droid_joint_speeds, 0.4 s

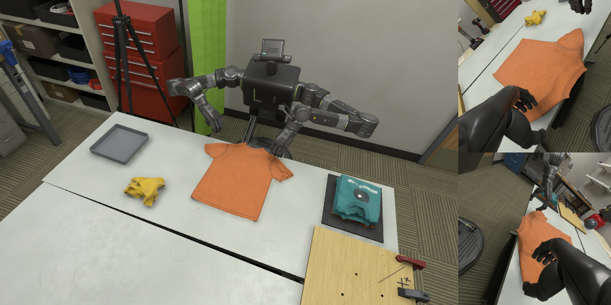R joints 81 64 -40 123 107 -83 -19, 421 -199 111, 0 0 -100, 23 97 0, 51, tips 15 14 124, 21 80 125, 4 80 125, -13 80 121, -27 82 109. L joints 112 61 -80 137 83 -77 53, 405 153 73, -19 0 -98, -88 45 17, 50, tips 15 -14 124, 21 -80 125, 4 -80 125, -13 -80 122, -28 -82 109. Torso joints 103. Base. Camera 1369 230 1026, -64 -23 -73, -36 93 2

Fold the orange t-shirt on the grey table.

[-0.04, -0.01, 0.01, -0.03, 0.09, -0.04, -0.22, 0.47, 0.000, 0.000, 0.000, 0.000, 0.000, 0.000, 0.000, 0.000, 0.000, 0.000, 0.000, 0.000, 0.000, 0.000, 0.000, 0.03, -0.11, 0.12, -0.41, 0.18, 0.09, -0.64, 0.47, 0.000, 0.000, 0.000, 0.000, 0.000, 0.000, 0.000, 0.000, 0.000, 0.000, 0.000, 0.000, 0.000, 0.000, 0.000, 0.000, 0.000, 0.000, 0.000]
